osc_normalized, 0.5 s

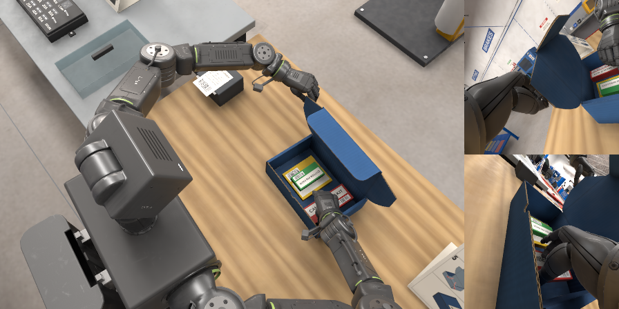R 483 -59 833, 10 16 -98, 48 85 19, 63, tips 11 -8 104, 17 83 106, 3 53 103, -11 53 103, -24 55 93. L 619 183 967, 24 -41 -88, -44 76 -47, 0, tips 13 -38 104, 18 -46 105, 3 -42 105, -10 -42 103, -23 -44 91. Base. Camera 89 -294 2034, 21 39 -90, 84 -54 -4

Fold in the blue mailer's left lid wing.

[-0.001, -0.006, -0.021, 0.000, 0.000, 0.000, 0.34, 0.004, 0.141, -0.027, 0.000, -0.078, 0.009, 0.006, -0.029, -0.014, 0.000, 0.000, 0.000, 0.000, 0.000, 0.000, -0.412, -0.114, -0.035, 0.007, 0.008, -0.009, 1.00, 0.012, -0.081, -0.041, -0.001, 0.041, -0.019, 0.002, 0.023, -0.018, 0.000, 0.000, 0.000, 0.000, 0.000, 0.000, 0.000, -0.001, -0.001]
